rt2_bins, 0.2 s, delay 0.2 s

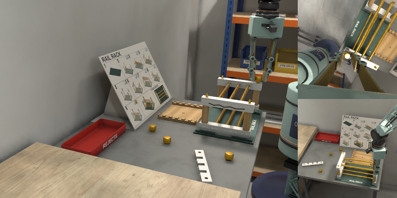R 395 -140 973, 0 0 -100, 62 -78 0, 36. Base. Camera 1700 452 1316, -69 -65 -32, -69 72 3

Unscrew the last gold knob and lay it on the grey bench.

0 128 128 128 128 128 99 234 128 128 128
